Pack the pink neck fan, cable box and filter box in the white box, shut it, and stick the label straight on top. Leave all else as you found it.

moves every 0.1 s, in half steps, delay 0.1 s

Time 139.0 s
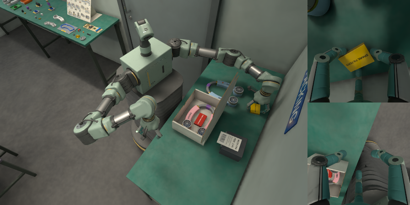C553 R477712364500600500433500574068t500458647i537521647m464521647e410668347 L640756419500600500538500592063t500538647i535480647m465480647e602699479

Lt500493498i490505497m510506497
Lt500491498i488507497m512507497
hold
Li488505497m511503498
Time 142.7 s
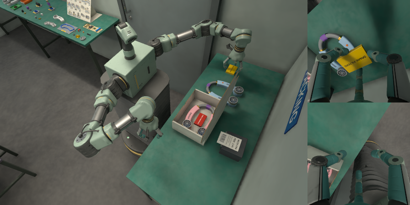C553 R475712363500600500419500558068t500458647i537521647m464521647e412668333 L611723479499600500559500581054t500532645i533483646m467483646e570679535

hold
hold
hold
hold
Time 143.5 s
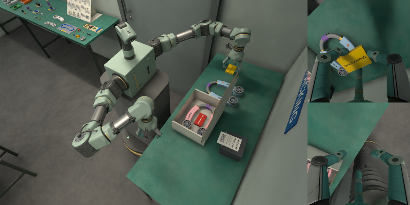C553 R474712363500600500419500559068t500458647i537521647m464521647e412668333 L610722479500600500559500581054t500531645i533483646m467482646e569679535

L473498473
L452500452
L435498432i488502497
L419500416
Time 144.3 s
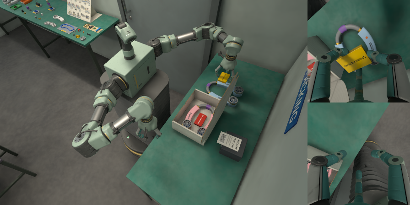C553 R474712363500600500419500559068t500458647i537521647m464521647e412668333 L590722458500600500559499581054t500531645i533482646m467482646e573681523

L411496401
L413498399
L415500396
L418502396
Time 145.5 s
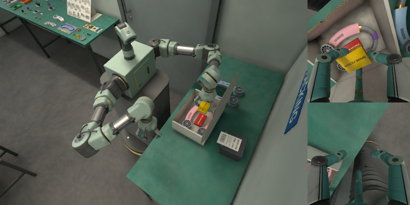C553 R474712362500600500419500559068t500458647i537521647m464521647e412668333 L552726406500600501559499581054t500531644i533482646m467482646e566684471

L491500486
hold
hold
Lm512502497
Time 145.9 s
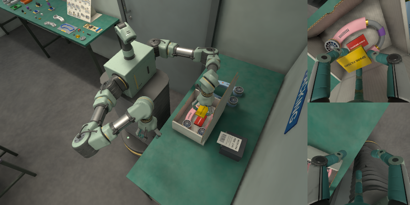C553 R474712363500600500419500559068t500458647i537521647m464521647e412668333 L550726403500600500559500581055t500531645i533482646m467482646e565685469

hold
L500510506
L502526510500502500500
L504550514
L504566514500502500500
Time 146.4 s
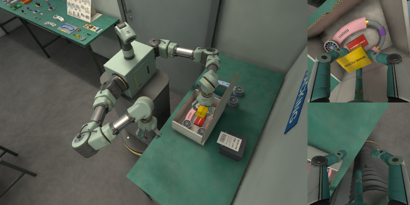C553 R474712363500600500419500559068t500458647i537521647m464521647e412668333 L550728403500600500559500581055t500531645i533482646m467482646e565686470

L504578511500502500500
L502580507
L499570504
L497558503
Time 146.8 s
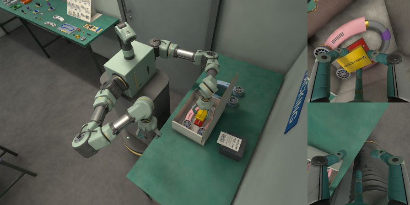C553 R474712363500600500419500559068t500458647i537521647m464521647e412668333 L551740405500600500560500580055t500531645i533482646m467482646e566695472

L499544502
L500534503
L500520503
hold
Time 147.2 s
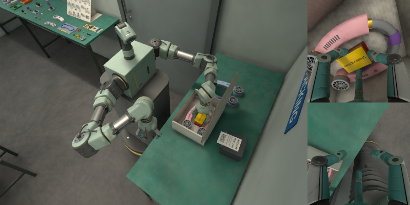C553 R474712363500600500419500559068t500458647i537521647m464521647e412668333 L551750405500600501560500580055t500531645i533482646m467482646e566702472

hold
hold
R513488501504498495500t500507500i494497500m506497500 Lt500499500i493501499m507501499
R530478499508496488500t500503500i499499500m501499500 Lt500499500i499500500m501500500
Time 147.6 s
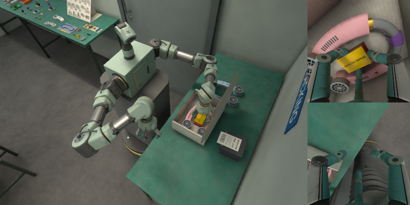C553 R474712362501600501419500558066t500459647i536521647m465520647e412668333 L551751405500600500560500580055t500531645i533482646m467482646e566702473

R551464497513492479500t500509498i488493497m512493497 L500496503t500501500i501499500m499499500
R565456496517490475500t500503500i497498500m503498500 L500494503t500503500i502499500m498499500
R579448495521486470500t500504500i496498500m504498500 L500486503t500504500i503498500m497498500
R586442493523486467500t500503501i498499501m501499501 L499474502t500509501i505497500m495497500
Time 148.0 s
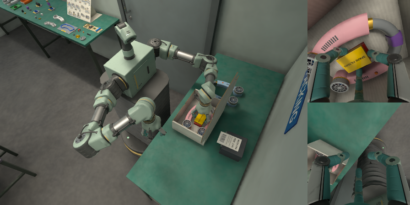C553 R485705362513599510416506554052t500466646i530517646m471517646e414668332 L551750405500600500560500580060t500534645i535481646m464481646e566702473

R590440494525484466500t500506499i491495498m509495498 L499452502t500510501i506496500m494496500
R589438493528486466500t500519493i476486489m524486489 L497432503t500509501i503497500m497497500
R589440493529486467500t500505498i494496498m506496498 L499406504
R590440491529486467500t500495502i507504503m492504503 L500390506498504499500
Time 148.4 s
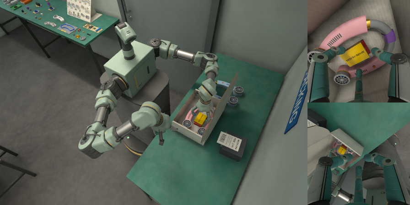C553 R501695361530591528414514548018t500479642i513508641m487507641e420670332 L551741405500600500560500580075t500544646i540478646m460478646e566695472

R592442493529486467500m486508506 L501394511493516496500t500501500
R593442494529486467500 L503410518487528494500t500501500
R593442494531486468500 L504430525483538493500
R593440494531486471500 L505440528481540491500
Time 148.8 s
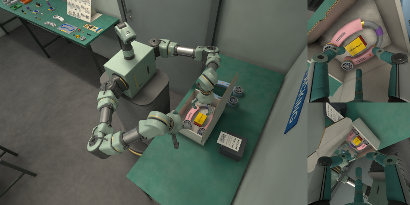C553 R517685359543578546413522544045t500469646i526515646m474515646e429672332 L552725406503600494570502571075t500545646i540477646m460478646e568684476

R592442493531486471500 L506446529480542490500
R590442494531486471500 L508446531481542488500
R585448494531486474500 L512446532481542488500
R576452495528488477500 L513446533481540488500
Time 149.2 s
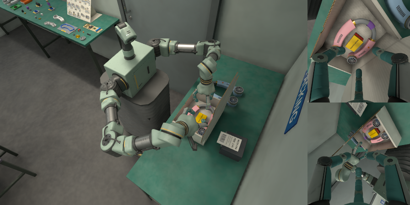C553 R533675358549560563413529541045t500469646i526515646m473515646e443674335 L553715411506598482586504551075t500546646i540477646m460478646e570680485

R561462497523490483500 L515446534478540489500
R544470499518494486500 L516446536478540489500e511500557
R523482501 L521444537478540489500
R509490502 L524446537479540487500
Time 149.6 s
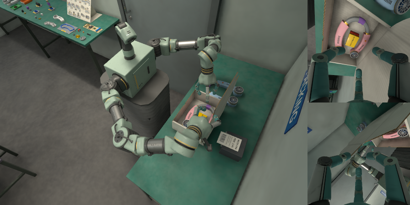C553 R542670357551548572414531540045t500469646i526515646m473515646e452673338 L556708415507595469595504532075t500546646i540477646m460478646e572679493

L526444537479540487500
L528446538478540489500
L531446538477540490500
L535448536477540490500
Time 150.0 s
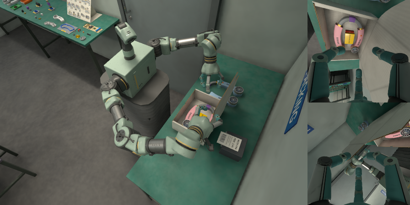C553 R542669357551547572414532540045t500469646i526515646m473515646e454673338 L561698421504590456600499508075t500546646i540477646m460478646e573679505

L538448536477540490500
L540448533477540493500
L542450531476540495500
L543452527476540495500
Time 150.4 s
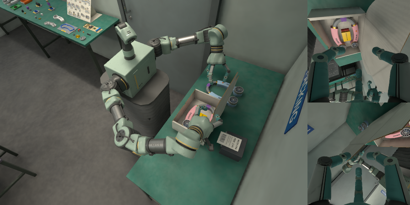C553 R542669358551547572414531540045t500469646i526515646m473515646e454673338 L567690426497583444599494485075t500546646i540477646m460478646e573681516

L544454523476538495500
L545454518474538496500
L546456511473538498500
L544458507472540499500
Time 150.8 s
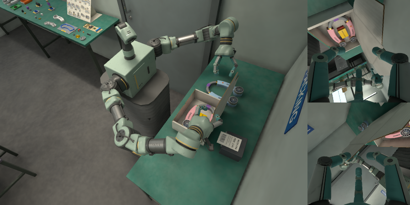C553 R542669358551547572414531540045t500469646i526515646m473515646e454673338 L576681430483573434591487462075t500546646i540477646m460478646e573682522

L544462501472538499500
L542464494472538499500
L542466489473538500500
L539468483472538502500
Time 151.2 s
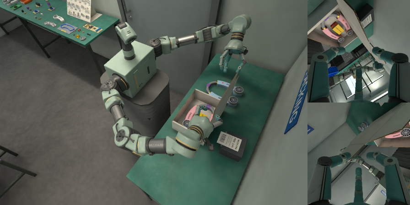C553 R542669358551547572414531540045t500469646i526515646m473515646e454673338 L582675430469562429582480447075t500546646i540477646m460477646e573682520

L536472481472534502500
L528476480473530500500
L521482482479524500500
L515484486486518498500
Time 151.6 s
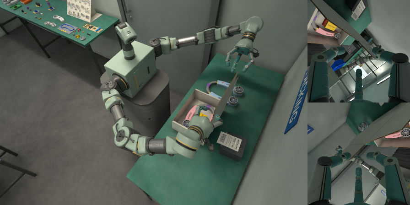C553 R542669357551547572414531540045t500469646i526515646m473515646e453673338 L589670426452549428569471434075t500546646i540477646m460478646e573679509

L507490492493510499500
hold
hold
hold
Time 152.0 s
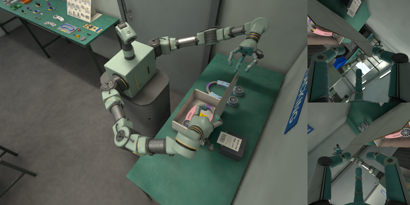C553 R542669357551547572414531540045t500469646i526515646m473515646e453673338 L590669425449547428566468432075t500546646i540477646m460478646e573677506

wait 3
L494498500
hold
hold
L496498502
hold
hold
R506498521 L488498487500502500500t500492500i493504500m507504500
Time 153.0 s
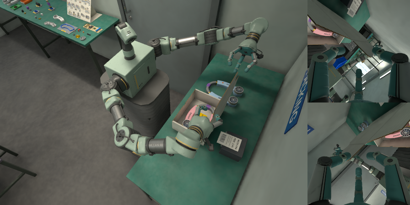C553 R542669358551547572414531540045t500469646i526515646m473515646e453673338 L590669425449547428566468432075t500546646i540477646m460478646e573677506

R517496539498502499500 L477500469t500488500i490506500m510506500
R529498558 L461500450498504499500t500488500i490506500m510506500
R535498563497500495500 L455500445495504496500t500499500i498501500m502501500
R526502552491496486500 L461502460489506485500t500495499i493504498m507503499
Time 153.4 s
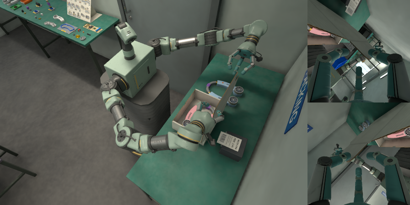C553 R546669364552547571415532541045t500469646i526515646m473515646e455674339 L586669419448547429565468431054t500534646i530483647m469483646e573678503

R511504536481492476500 L470504482481510476500t500499500i499500500m501500500
R496506520475488468500 L479506500477512466500t500496499i495502499m504502499
R490504515474486463500 L482506505474514463500t500498501i499500501m501501501
R488506514472486462500 L483506507473512461500t500498500i498502500m503502500
